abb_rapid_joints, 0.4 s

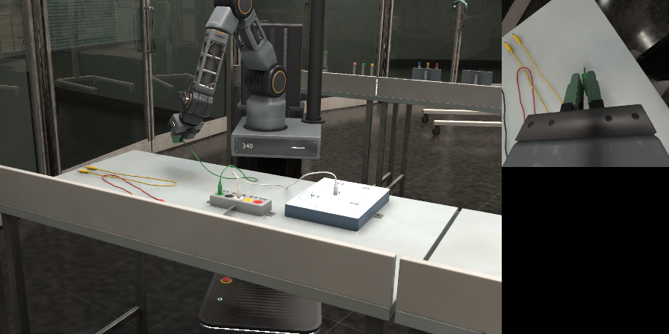R joints 32 27 131 -59 55 -26, 247 -274 125, -52 -51 -69, -69 72 -1, 11. Torso joints 544. Base. Camera 2110 188 598, -95 -11 -29, -12 99 1
MoveAbsJ [32.2,26.8,130.6,-59.2,55.0,-26.3], vmax, fine, tool0;
g_MoveTo 10.8;
Set_torso [544.2];
Set_base [0.0,0.0,0.0];

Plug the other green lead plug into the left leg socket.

MoveAbsJ [18.7,18.5,134.8,-30.7,49.8,-26.9], vmax, fine, tool0;
g_MoveTo 0.4;
